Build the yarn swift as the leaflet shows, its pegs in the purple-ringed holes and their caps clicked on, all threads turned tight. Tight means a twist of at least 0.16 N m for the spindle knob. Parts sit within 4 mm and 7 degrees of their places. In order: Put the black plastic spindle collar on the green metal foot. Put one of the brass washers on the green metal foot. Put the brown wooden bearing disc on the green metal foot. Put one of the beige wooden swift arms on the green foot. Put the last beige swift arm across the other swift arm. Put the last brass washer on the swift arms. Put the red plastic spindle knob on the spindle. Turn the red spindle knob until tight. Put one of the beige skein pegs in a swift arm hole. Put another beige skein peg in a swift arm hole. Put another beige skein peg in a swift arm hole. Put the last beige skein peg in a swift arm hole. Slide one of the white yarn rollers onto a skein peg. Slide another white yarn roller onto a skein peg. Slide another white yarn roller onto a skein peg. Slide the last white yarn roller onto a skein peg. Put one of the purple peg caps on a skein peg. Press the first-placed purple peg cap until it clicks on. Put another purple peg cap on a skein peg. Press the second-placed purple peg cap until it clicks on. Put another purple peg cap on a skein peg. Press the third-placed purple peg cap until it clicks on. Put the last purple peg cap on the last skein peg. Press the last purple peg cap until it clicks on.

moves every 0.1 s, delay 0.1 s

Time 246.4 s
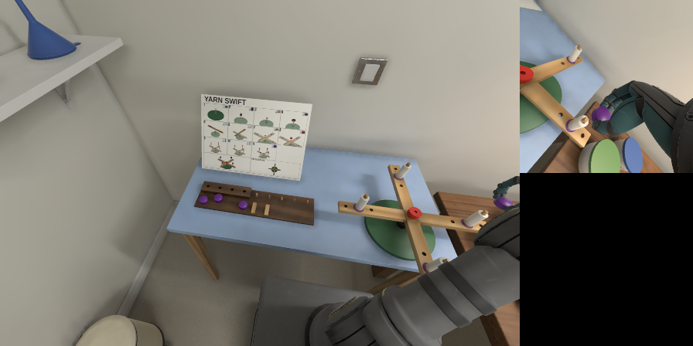C549 R660613323500600500513500599024t513520604i518557605m503558605e585561274

hold
R499500501
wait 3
R498511501500500499500
R497521501501500498500
R497527501
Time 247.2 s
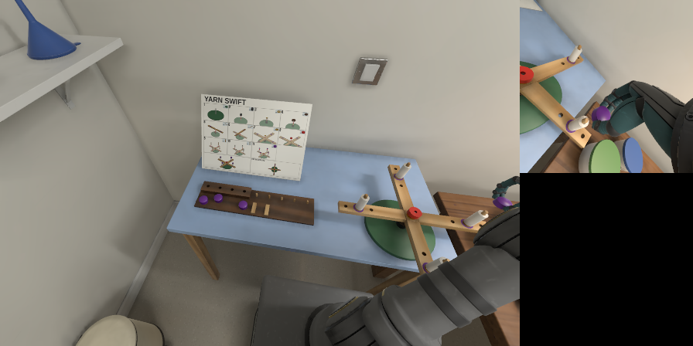C549 R659615324501600500513500599024t513520604i518557605m503558605e584560274

R498525501
R499520501500500499500
R499515501
R499509500
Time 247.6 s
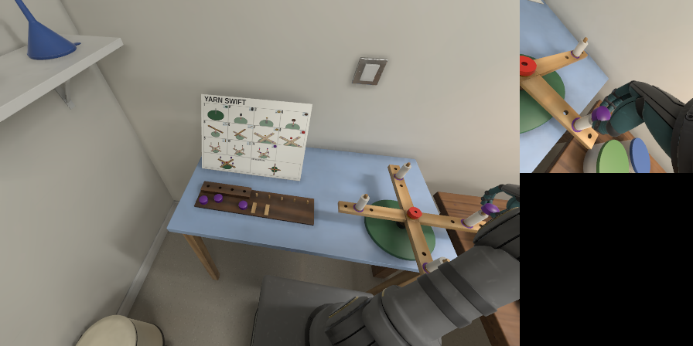C549 R659623324502600501513499599024t513520604i518557605m503558605e585561274

hold
hold
hold
Rt500507499i499497500m500496499
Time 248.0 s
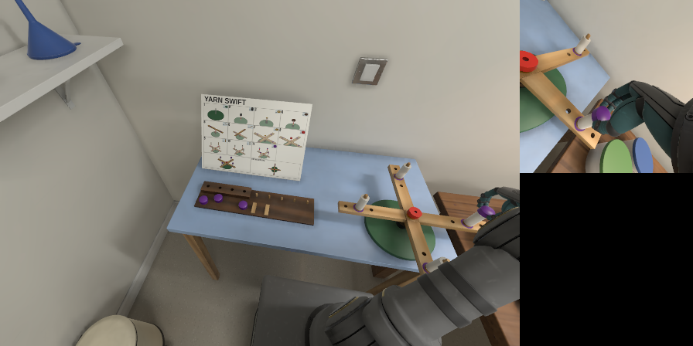C549 R659625324503600501513499599024t513520604i518557605m503558605e585561274

Rt500502500i500499500m500499500
Rt500499500i500501500m500501500
Rt500499500m500501500
Rt500498500i500502500m500502500
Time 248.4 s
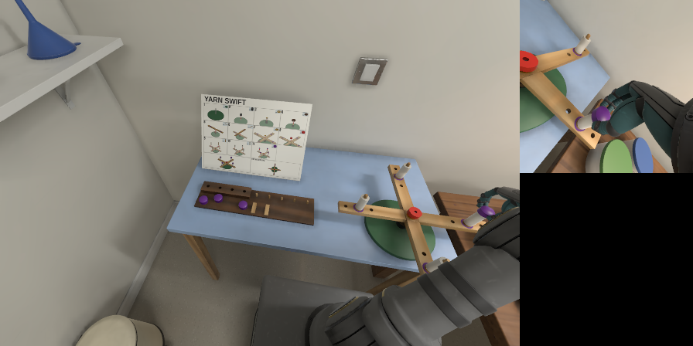C549 R659625324503600501512499599028t512518605i518558605m503559606e585561274

Rt500498500i500502500m500503500
Rt500496500i500504500m500504500
Rm500504500
Ri500503500
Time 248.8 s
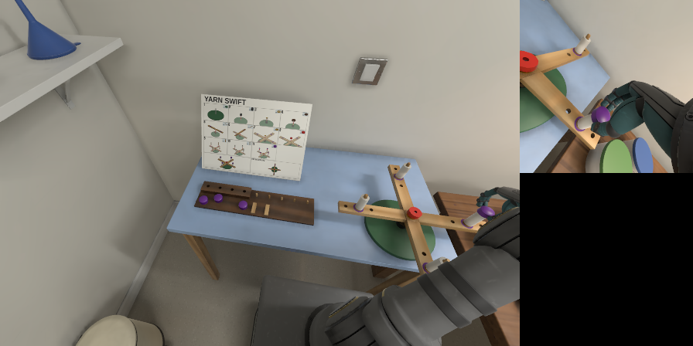C549 R659625324503600501512499599033t512516605i518561605m503562606e585561274

hold
R500499501
R500496501
R500492501
R500488500
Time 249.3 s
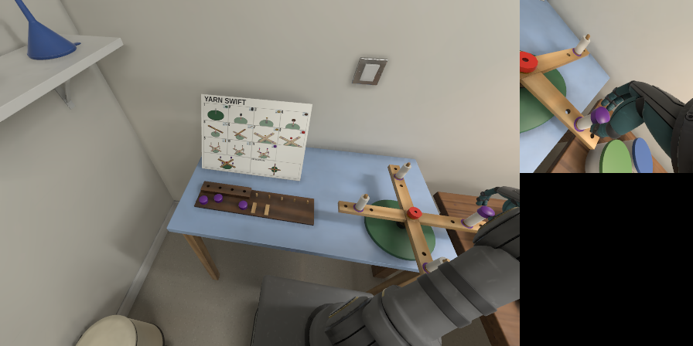C549 R659624324503600501512499599037t512514605i518563605m503564606e585561274

R500486500
R500489500
R500493500
hold
